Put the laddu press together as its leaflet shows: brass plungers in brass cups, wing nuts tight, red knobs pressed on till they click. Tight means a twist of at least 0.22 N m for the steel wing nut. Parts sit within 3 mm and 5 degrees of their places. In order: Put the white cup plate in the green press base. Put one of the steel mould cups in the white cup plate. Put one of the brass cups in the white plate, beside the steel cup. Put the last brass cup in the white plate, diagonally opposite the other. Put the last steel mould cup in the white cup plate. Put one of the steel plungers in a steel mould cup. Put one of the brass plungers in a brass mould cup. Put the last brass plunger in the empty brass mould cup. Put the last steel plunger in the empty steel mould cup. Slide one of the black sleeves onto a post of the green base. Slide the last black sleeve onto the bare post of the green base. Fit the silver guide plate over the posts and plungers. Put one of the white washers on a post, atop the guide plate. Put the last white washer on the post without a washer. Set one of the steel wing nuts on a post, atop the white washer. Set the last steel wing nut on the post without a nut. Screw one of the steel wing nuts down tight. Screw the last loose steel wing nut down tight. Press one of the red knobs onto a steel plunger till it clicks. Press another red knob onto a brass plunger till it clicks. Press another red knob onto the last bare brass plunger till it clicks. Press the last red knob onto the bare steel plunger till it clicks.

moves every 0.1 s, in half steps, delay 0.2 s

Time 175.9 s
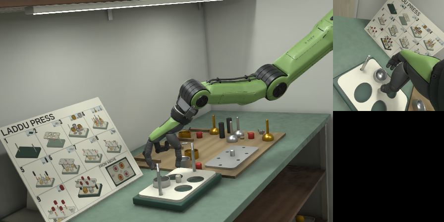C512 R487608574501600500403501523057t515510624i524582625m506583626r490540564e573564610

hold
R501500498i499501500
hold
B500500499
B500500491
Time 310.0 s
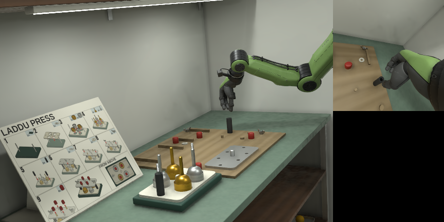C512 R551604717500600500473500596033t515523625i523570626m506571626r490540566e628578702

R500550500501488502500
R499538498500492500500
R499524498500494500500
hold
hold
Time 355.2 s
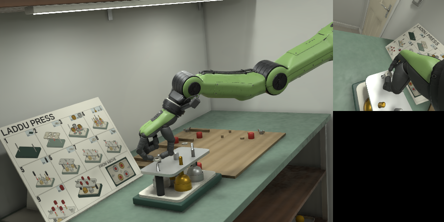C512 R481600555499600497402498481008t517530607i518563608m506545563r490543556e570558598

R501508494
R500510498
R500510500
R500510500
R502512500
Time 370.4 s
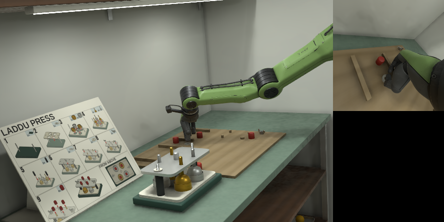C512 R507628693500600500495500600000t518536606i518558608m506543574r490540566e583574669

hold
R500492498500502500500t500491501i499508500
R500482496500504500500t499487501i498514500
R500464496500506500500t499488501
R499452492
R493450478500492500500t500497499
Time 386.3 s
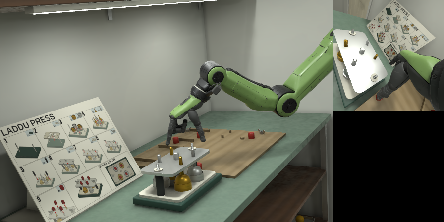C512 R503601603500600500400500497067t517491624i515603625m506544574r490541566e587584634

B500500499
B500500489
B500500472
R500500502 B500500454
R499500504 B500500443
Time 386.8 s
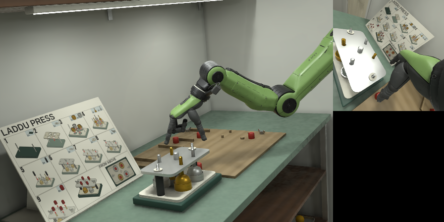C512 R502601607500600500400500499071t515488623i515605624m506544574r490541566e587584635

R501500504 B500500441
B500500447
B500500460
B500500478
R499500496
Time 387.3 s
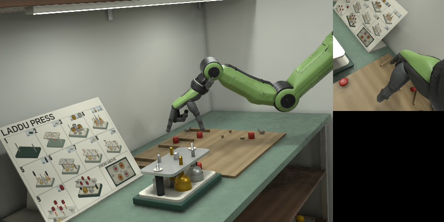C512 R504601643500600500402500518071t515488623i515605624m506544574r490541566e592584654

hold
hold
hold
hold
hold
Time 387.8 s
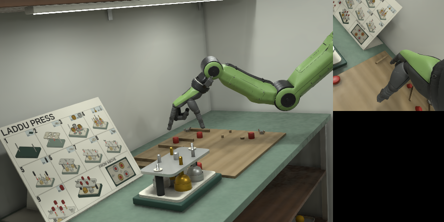C512 R505601647500600500402500520071t515488623i515605624m506544574r490541566e594584657

R500490500t500512502i500494502
R500480504500502500500t500517502i500489502
R500474526500510500500t500515501i500488501
R502476553500518500500t500511500i500489500
R503482585500530500500t500511499i500491499
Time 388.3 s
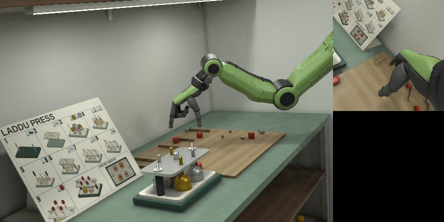C512 R505598647500600500402500522053t515501625i515596626m506544574r490541566e593583657

R506488607500538500500t500513500i500489500
R506494624500544500500t500513500i500489500
R506496635500546500500t500510500i500488500
R506498640500546500500t500507500i500489500
R508500639500544500500t500501499i500496499m500500499
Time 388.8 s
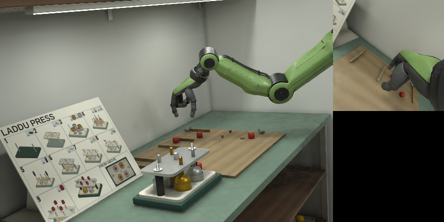C512 R506595669500600500412500547029t515518625i515581626m506544574r490541566e593580669

R508504639502542499500t500499500i500497500m500500501
R508506639500540500500t500501500i500497500m500500501
R506510640500534500500t500506499i500493499m500500498r500500498
R509516636503528501500t500501500i500499500m500500499r500499500
R507528626503520501500t500505499i500496499m500500499r500500499
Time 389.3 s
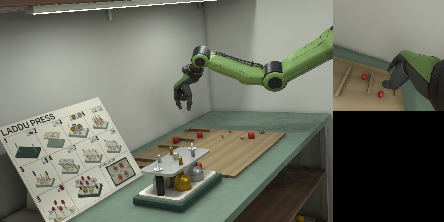C512 R507596709500600499440501580018t515523624i516570625m506543574r490541566e593571685

R506540607501512502500t500498501i500502501m500500501r500500501
R505554573m500500501
R503560540503498501500
R501552514i499501500
R501534502502496499500
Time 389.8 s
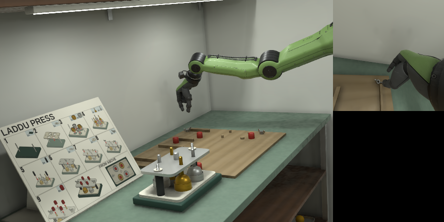C512 R508606737500600499451501587016t515525625i516569626m506543574r490540566e592561692

R499516498
hold
hold
R499500498500500500500
hold
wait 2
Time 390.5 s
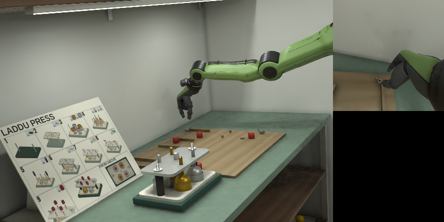C512 R509612738500600500449500586017t515524625i515570626m506543574r490540566e592562692

R499506498
R501516497
R501534497500498500500
R501546497500496500500
R501550497500492500500
R500546500500490500500
R500534500501492502500
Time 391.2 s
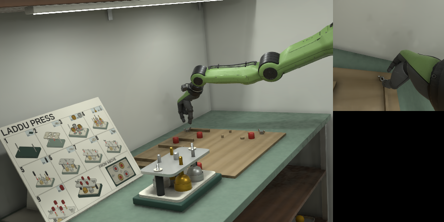C512 R509617737500600500448500585017t515524625i515570626m506543574r490540566e592563691

R500518500
R502508499500498500500
hold
hold
hold
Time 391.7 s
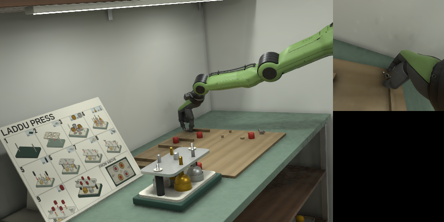C512 R509626737500600500443500582017t515524625i515570626m506543574r490540566e590562689

Rt500506500i500494500
R500500500
Rt500506500i501494500
Rt500505500i501493500
Rt500505500i501494500
Rt500505500i501493500
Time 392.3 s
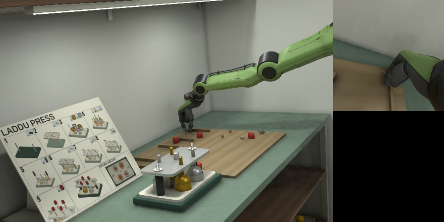C512 R509626737500600500442500582008t515530625i516564626m506543574r490540566e590562689

Rt500503499i500495499
Rt500508497i501491497m500500498r500500499
Rt501512496i502488495m500500497r500500497
Rt501513496m500500497
R499494498500502500500t501511497i501491497m500500497r500500497
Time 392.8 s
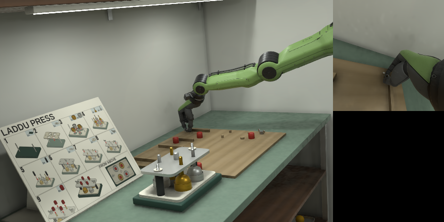C512 R509626737500600500442500582004t515532625i516559626m506544573r490540565e590562689

R497484499500504500500t501507498i500495498m500500497r500500497
R498466501500506500500t501505499i500496499m500500497
R497442499500510500500m500500497r500501498
R494420490500508500500
R488400475t502505498i501494498
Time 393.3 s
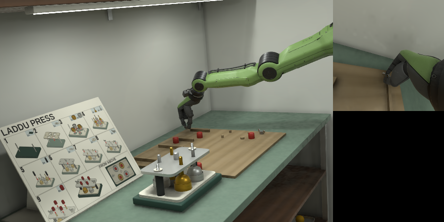C512 R508621737500600500445500584004t515533625i516560626m506544568r490540560e591562690

R477400447500492500500
R467416416500480500500t502507498i501493498
R457438392500468500500t501509498i501493498m500500499r500501499
R450458380500462500500t501510498i501492498m500501498r500501498
R446474375500458500500t500508498i501493498r500501498
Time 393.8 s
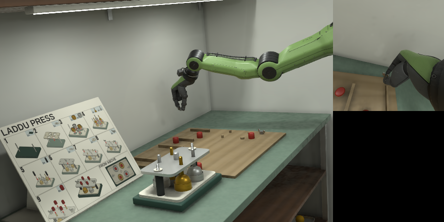C512 R503598724499600500440500580004t516532624i516560626m507544567r490541559e590562689

R445484373500456500500t501505499i501495499
R446490375500456500500i501494498m500500501r500500501
R449494376500458500500t501505499m500499501
R454498389500462500500m500499501r500499501
R462498410500470500500
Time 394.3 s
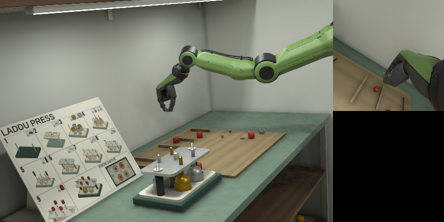C512 R490593695500600500416500555004t516533624i516560626m507545565r490543558e583561675

R472498434498478501500t500507498m500500501
R480498456498486501500t500506498i500495499r500500501
R489500477500492500500
R494500491
hold
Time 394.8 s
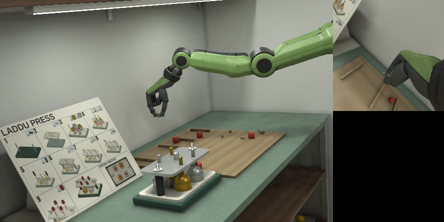C512 R481593673500600500405500531004t515533624i515560626m507544567r490542559e578554663

hold
hold
B500500507
B500500520
R499498496500500500500 B500500536
R500500494 B500500549
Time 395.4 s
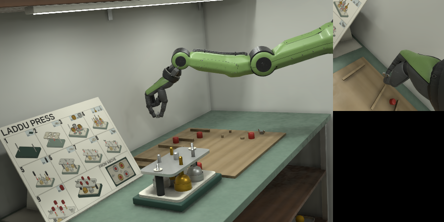C512 R480593670500600500404500530004t515533624i515560626m507544567r490542560e577553662

R500500494 B500500559
B500500567
R501498498 B500500574
B500500576
B500500576
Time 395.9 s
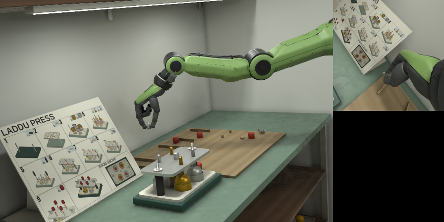C512 R474593633500600499401500512004t515533624i515560626m507544567r490542560e571552641

B500500572
B500500566
B500500555
R500500502 B500500544
B500500531
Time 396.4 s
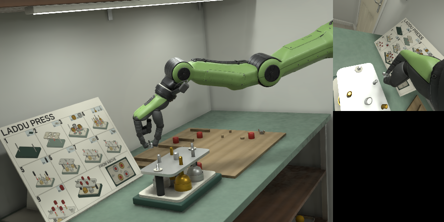C512 R478593571500600500401500484004t515533624i515560626m507544567r490542560e568553609

R497498504 B500500516
R497498506
hold
hold
hold
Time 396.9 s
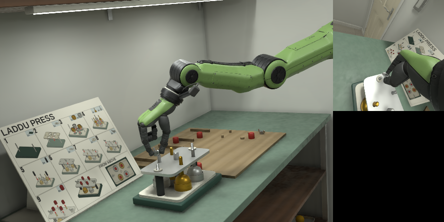C512 R481593556500600500403500476004t515533624i515560626m507544567r490542560e569553598

hold
R500494502
R499490506500502500500
R499500506
R502516502t501504499
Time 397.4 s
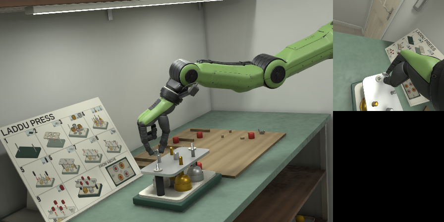C512 R481592556500600500403500477004t515533624i515560626m507544567r490542560e569553598

R502516500
hold
hold
hold
hold
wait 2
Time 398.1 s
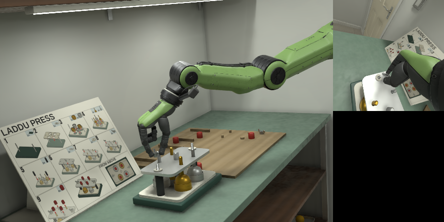C512 R481594557500600500403500477004t515533624i515560626m507544567r490542560e569554598

R500500498
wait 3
R500500498
R501504496
R501506494500498502500
R501508492499498504500
R504508490499498504500
R502506490497498504500
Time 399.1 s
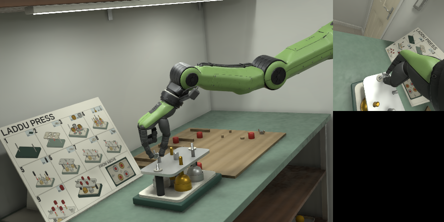C512 R481595556499600499403499476004t515533624i515560626m507544567r490542560e569554598

R501506492
R501508494499498504500
R501510496
R500510498
R500508498
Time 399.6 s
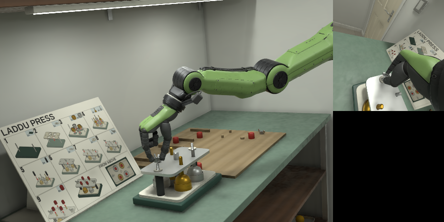C512 R481597554496600498403496475004t515533624i515560626m507544567r490542560e570557598

R500510498
R500510500
R500510500
R500510500
R500512500
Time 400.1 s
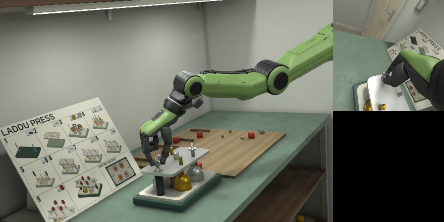C512 R481600554496600498403495475004t515532624i515560626m507544567r490542560e571557598

R500508500
hold
R500504500
hold
Rt501507499i501494498
Rt500503499i500497499
R500500500t500499500i500501500
R500498500t500498500i500502500
R500494500t500497500i500503500
R500488500t500496500i499504500
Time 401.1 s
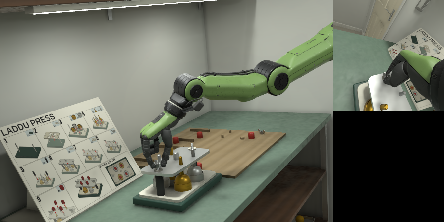C512 R482601554496600498403495475005t515532624i516560626m507544567r490542560e571558598

R500480500t500492500i499509500m500500502r500499502
R506470499t500495500i500507500m500499503r500499504
R518462499500502500500i500504500m500498504r500499504
R539462497500504498500m500499504r500499504
R565468497
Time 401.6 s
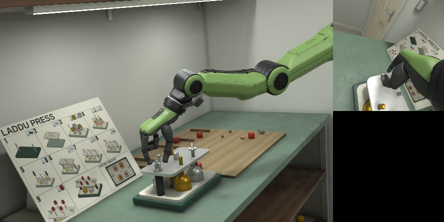C512 R482597554496600498403495475016t515524624i515569626m507544569r490541562e571558598

R592478496501502496500
R612488495503498496500m499501502
R623496493503494496500
R623502493503490494500
R613506493501490494500
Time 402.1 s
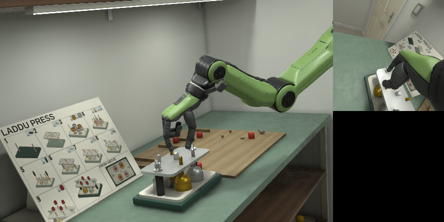C512 R501590553497600499403496476017t515524624i515569626m506543573r490540566e577574602

R594510494501488494500
R568516496501490496500
R539518495501494496500
R517516495500496498500
hold
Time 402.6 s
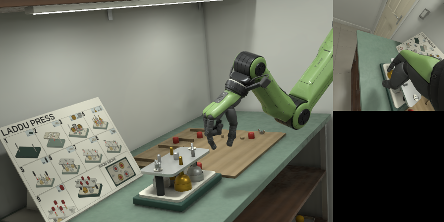C512 R527592553499600500405499468017t515524624i515570626m506543574r490540566e588588606

R502502498
hold
hold
B500500499
B500500493
B500500484
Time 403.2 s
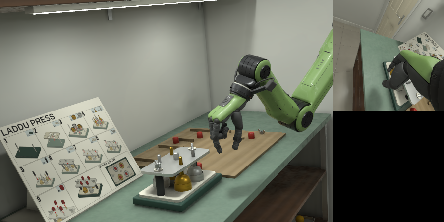C512 R529594552500600500406500466017t515524624i515570626m506543574r490540566e590590606

R500500500 B500500474
R500500502 B500500466
B500500458
R500500502 B500500450
B500500443
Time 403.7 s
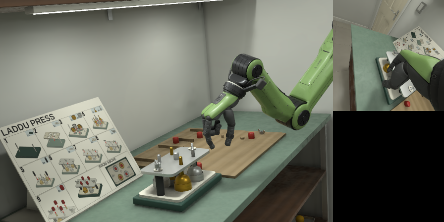C512 R525594563500600500404500472017t515524624i515570626m506543574r490540566e589590612

B500500436
R500500502 B500500431
B500500426
R500500502500500500500 B500500422
B500500419
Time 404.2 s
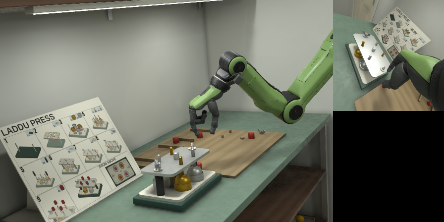C512 R518594604500600500400500497017t515524624i515570626m506543574r490540566e591590634

B500500417
B500500415
B500500415
B500500415
B500500417
